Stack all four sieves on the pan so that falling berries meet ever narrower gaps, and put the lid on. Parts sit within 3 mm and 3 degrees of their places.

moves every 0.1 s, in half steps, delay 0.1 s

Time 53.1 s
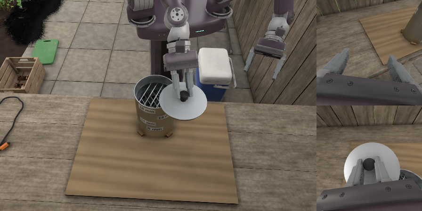C555 R513636359513569429402500482029e486555453 L590658401464558427415513551094e589566475

R436510584
R451514565
R469516540
R483514519
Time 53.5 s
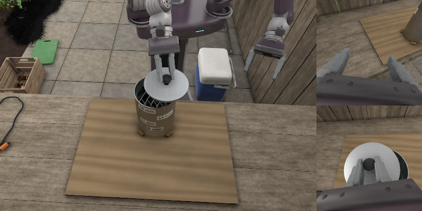C555 R501638376513569429401500483029e479553469 L590658402464558426415513551094e589566474

R492508507
hold
hold
R499498504
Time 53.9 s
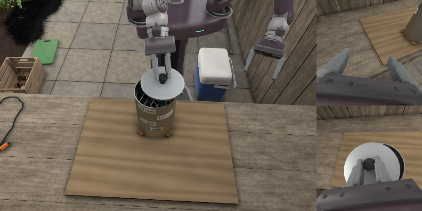C555 R499640378512570429401500483029e478555471 L590658401464558427415513551094e589566474

hold
hold
R490498498
R483498492
R475498490
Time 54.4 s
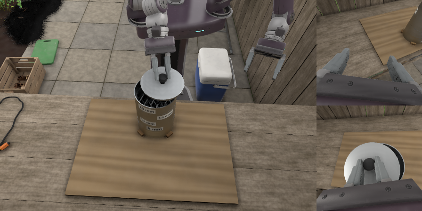C555 R498640378512570429401500483029e478555471 L590658401464558426415513551094e589566474

R474500490
R479502493
R487504495
R494508499
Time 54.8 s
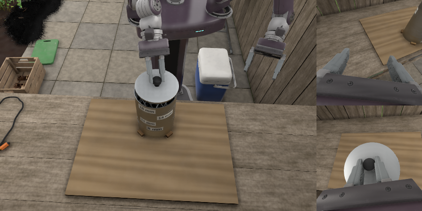C555 R493641375512570430401500483029e477558471 L590658401464558426415513551094e589566474

R498512502500502502500
R500512502
R502514502
R501512504
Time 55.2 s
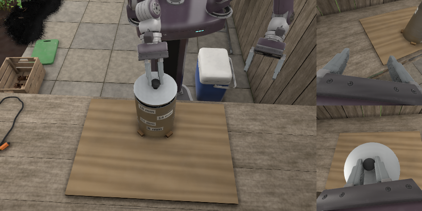C555 R493643375511570429401499484029e477560470 L590658401464558426415513551094e589566474

R499510504
R499508504
R499506504
hold
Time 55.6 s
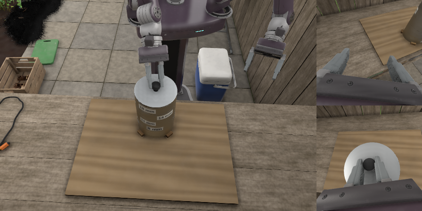C555 R493646375511570429401499484029e477562469 L590658401464558426415513551094e589566474

hold
hold
R499502504498498500537
Re499494494 Le500500500
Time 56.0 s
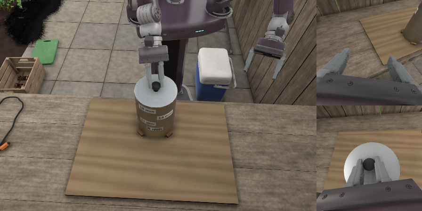C555 R493646375511570429401500484029e477563469 L590658401464558426415513551094e589566474

hold
hold
R500500502
R497482503
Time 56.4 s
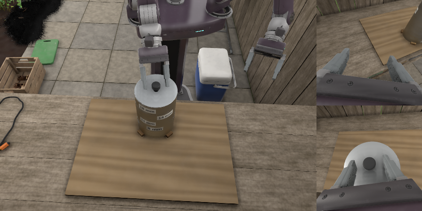C555 R493647375512569429401500484066e477562469 L590658401464558426415513551094e589566474

R495464513
R494444525
R492436537
R491438551
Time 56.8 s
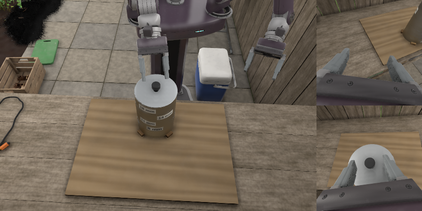C555 R492638378512569429401500483066e476558474 L590658401464558426415513551094e589566474

R490444563
R489458569
R487470567502500500500
R491482551
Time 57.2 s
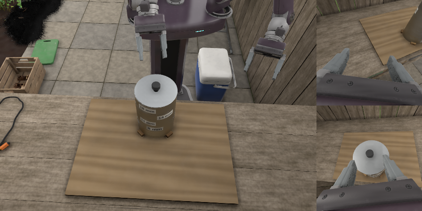C555 R490627391512569429401500483066e474550488 L590658402464558426415513551094e589566474

R495490532
R499496514
hold
R500500500500500500500
